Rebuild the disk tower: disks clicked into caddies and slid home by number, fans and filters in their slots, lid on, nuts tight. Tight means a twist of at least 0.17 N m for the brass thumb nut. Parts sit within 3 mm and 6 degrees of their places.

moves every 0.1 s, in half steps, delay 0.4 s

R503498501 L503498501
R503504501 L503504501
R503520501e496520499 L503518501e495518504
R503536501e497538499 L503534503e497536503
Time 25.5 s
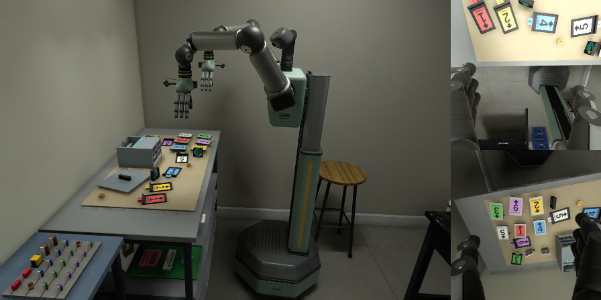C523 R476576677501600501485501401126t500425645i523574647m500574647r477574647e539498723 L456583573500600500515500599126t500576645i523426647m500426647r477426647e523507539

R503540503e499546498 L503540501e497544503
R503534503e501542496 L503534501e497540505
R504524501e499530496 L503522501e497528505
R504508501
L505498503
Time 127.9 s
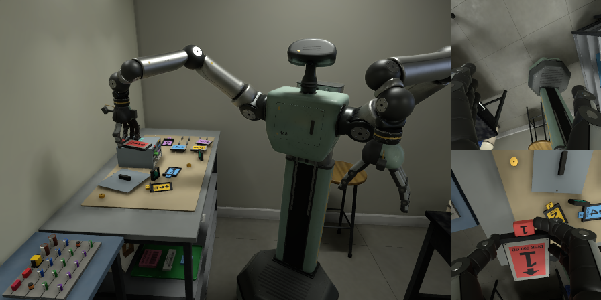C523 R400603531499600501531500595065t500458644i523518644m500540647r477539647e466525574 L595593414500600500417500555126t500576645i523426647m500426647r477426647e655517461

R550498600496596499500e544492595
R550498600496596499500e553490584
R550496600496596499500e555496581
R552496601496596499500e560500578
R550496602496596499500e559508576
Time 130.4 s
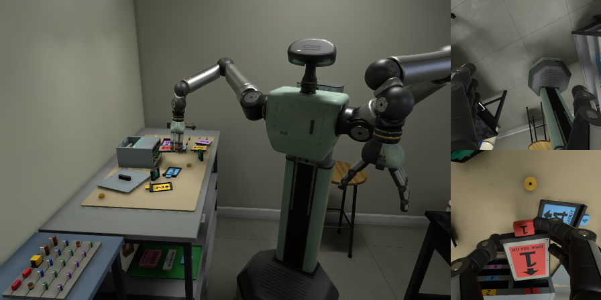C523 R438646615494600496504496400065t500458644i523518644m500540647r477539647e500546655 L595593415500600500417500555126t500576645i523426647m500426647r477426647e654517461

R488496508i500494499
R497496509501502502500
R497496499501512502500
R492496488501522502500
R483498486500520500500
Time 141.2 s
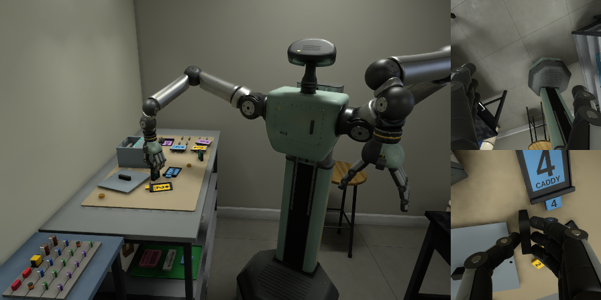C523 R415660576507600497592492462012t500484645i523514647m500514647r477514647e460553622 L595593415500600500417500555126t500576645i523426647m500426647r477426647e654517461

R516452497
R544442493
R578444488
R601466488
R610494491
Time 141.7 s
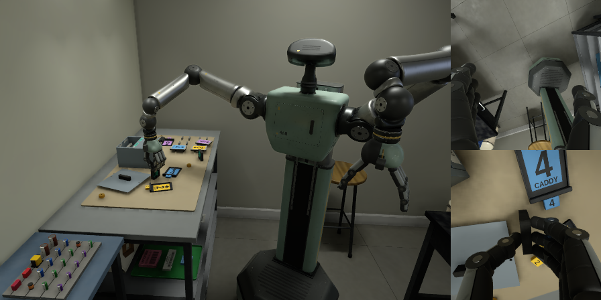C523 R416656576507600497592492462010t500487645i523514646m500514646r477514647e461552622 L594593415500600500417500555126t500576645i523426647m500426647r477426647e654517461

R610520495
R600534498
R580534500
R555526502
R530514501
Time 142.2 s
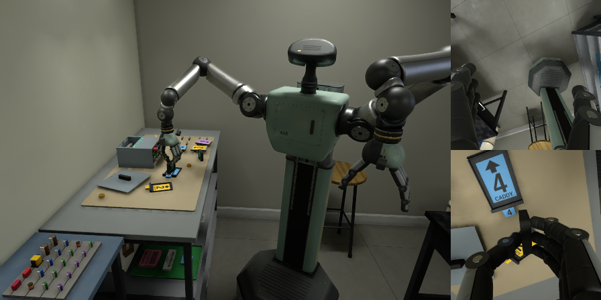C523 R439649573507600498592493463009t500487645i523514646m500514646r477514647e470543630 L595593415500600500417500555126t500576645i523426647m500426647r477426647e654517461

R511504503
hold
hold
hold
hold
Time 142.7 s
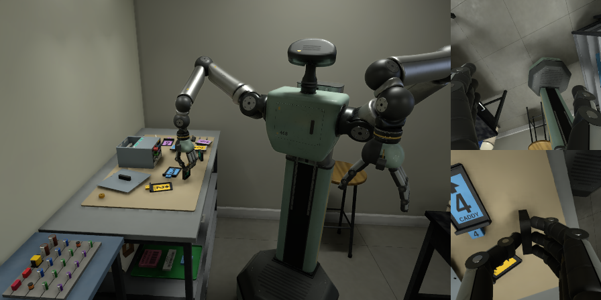C523 R454656574507600498592493462009t500487645i523514646m500514646r477514647e473543634 L595593415500600500417500555126t500576645i523426647m500426647r477426647e654517461

R500498500
hold
R501500502
hold
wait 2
R502504499499500498500
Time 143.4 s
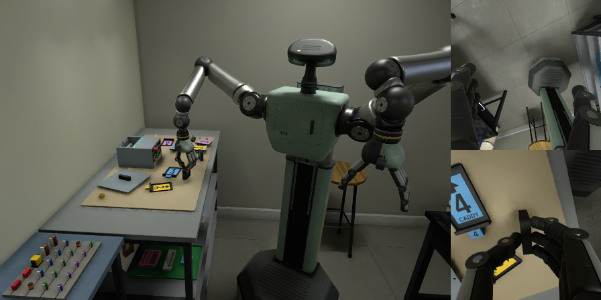C523 R454656574507600498592492463009t500487645i523514646m500514646r477514647e473543634 L595593415500600500417500555126t500576645i523426647m500426647r477426647e654517461

R500512500
R499516503499500498500
R501516502499500498500
hold
hold
hold
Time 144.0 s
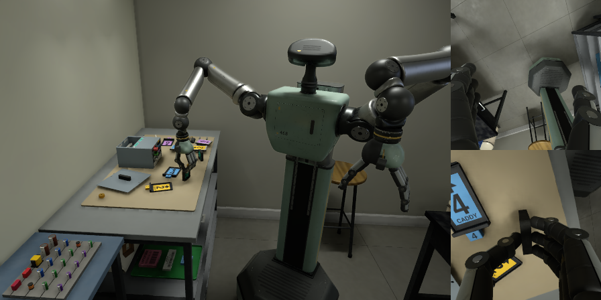C523 R454658574509600497592491463009t500487645i523514646m500514646r477514647e472544633 L595593415500600500417500555126t500576645i523426647m500426647r477426647e654517461

Rt500507497i500496498m500496498r500495498
Rt500503499i500498499m500499499r500498499
Rt500499500i500501500m500501500r500501500
hold
Rt500499500i500501500m500501500r500501500
Rt500499500i500501500m500501500r500501500
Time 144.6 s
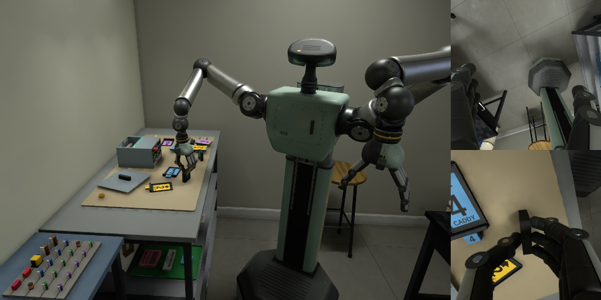C523 R454659574509600497592490463010t500487645i523514646m500514646r477514647e471545633 L595593415500600500417500555126t500576645i523426647m500426647r477426647e654517461

Rt500497500i500503500m500503500r500503500
Rt500492500i500507500m500506500r500506500
Rt500489500i500510500m500510500r500509500
Rt500487500i500512500m500512500r500511500
Rt500487500i500512500m500513500r500512500
Rt500487500i500512500m500512500r500513500
Rt500487500i500512500m500512500r500513500
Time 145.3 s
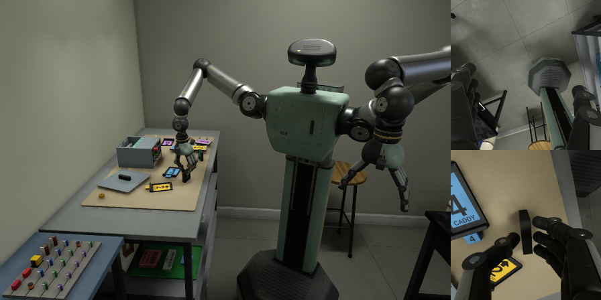C523 R454659574509600497592490463020t500481645i523519646m500519646r477519647e471545633 L595593415500600500417500555126t500576645i523426647m500426647r477426647e654517461

Rt500487500i500512500m500512500r500513500
Rt500487500i500513500m500513500r500512500
Rt500488500i500512500m500512500r500511500
Ri500507500m500507500
hold
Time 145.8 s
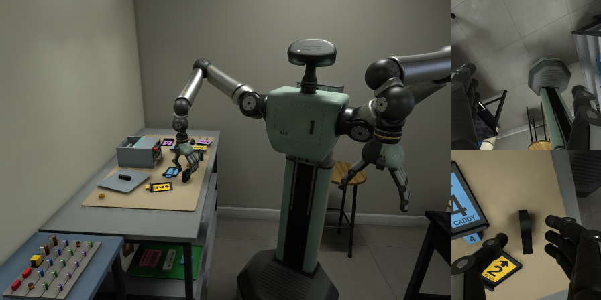C523 R454659574509600497592490463055t500464645i523536647m500536647r477536647e471545633 L595593415500600500417500555126t500576645i523426647m500426647r477426647e654517461

hold
hold
R501496502
R503480501
R501460504500498500500
R494452523498492501500
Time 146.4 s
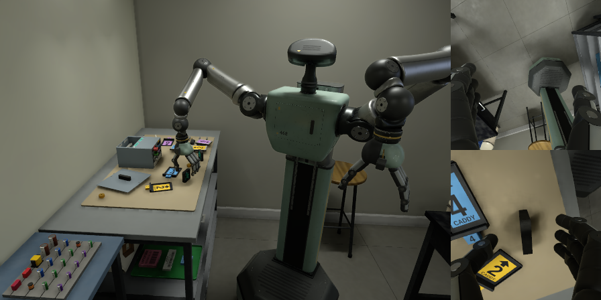C523 R454659574509600497592490463080t500451645i523548647m500548647r477548647e471545633 L595593415500600500417500555126t500576645i523426647m500426647r477426647e654517461

R483452547498486501500
R470460578498476501500
R461468602499470503500
R457470612499466503500
R457470612499466503500
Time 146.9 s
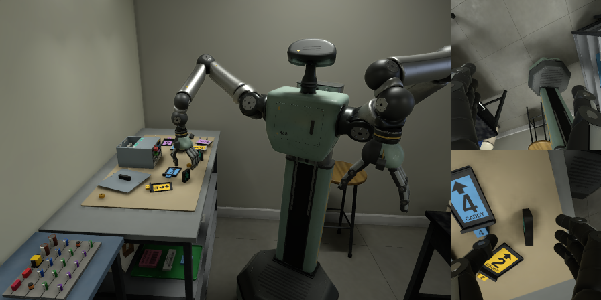C523 R452652577509600497594490466080t500450645i523548647m500548647r477548647e475540634 L595593414500600500417500555126t500576645i523426647m500426647r477426647e654517461

R457472610499466503500
R457472610499466504500
R459470609499466504500
R459470611499464504500
R457470610499464503500
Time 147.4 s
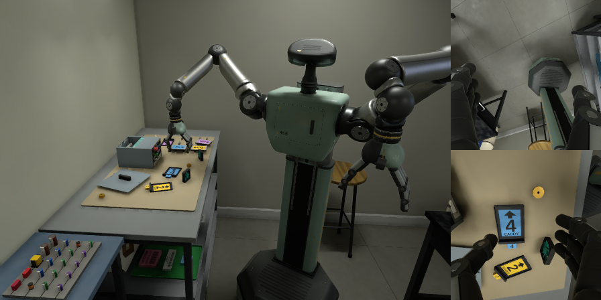C523 R441643604508600497600492495080t500450645i523548647m500548647r477548647e489529638 L595593415500600500417500555126t500576645i523426647m500426647r477426647e654517461

R457470610501466502500
R459472609501466504500
R464476612499464504500
R481486615499460504500
R504500614501456504500
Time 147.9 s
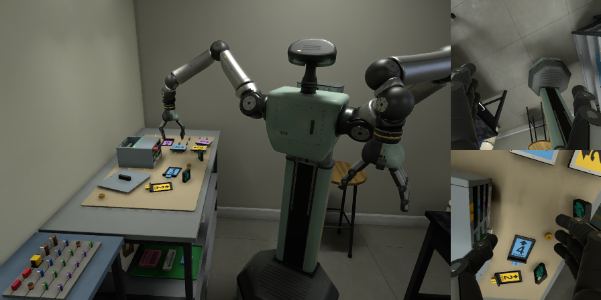C523 R428635634507600497596494527080t500450645i523548647m500548647r477548647e492524635 L595593415500600500417500555126t500576645i523426647m500426647r477426647e654517461

R540518601501456504500
R570538583501458504500
R588550567501462504500
R595554556501466502500
R598556551501466502500
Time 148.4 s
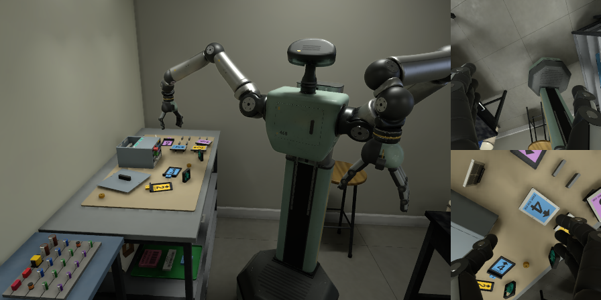C523 R422633665504600499580497561080t500450645i523548647m500548647r477548647e486526633 L595593415500600500417500555126t500576645i523426647m500426647r477426647e654517461

R597556549501466502500
R595554550501468502500
R591552549501468502500
R578544541501474502500
R557532528501482502500
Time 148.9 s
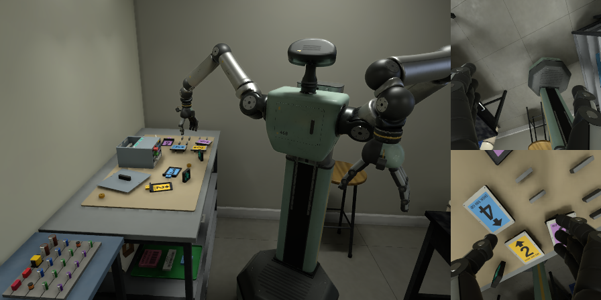C523 R446647682502600499554499584080t500450645i523548647m500548647r477548647e495527641 L595593415500600500417500555126t500576645i523426647m500426647r477426647e654517461

R532516515500490500500
hold
R503498501502500499500
hold
hold
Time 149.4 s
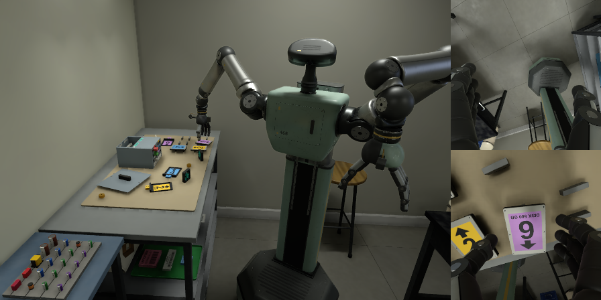C523 R466659693501600499532501595080t500450645i523548647m500548647r477548647e500531647 L595593415500600500417500555126t500576645i523426647m500426647r477426647e654517461

R499512498
R497526499
R498532501e497524516
R500528500
R503516501
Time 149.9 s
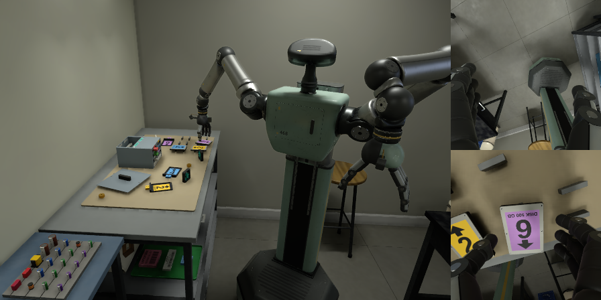C523 R466660693501600500532500595080t500450645i523548647m500548647r477548647e500532647 L595593415500600500417500555126t500576645i523426647m500426647r477426647e654517461

hold
hold
hold
hold
Rt500503500i500498500m500498500r500499500
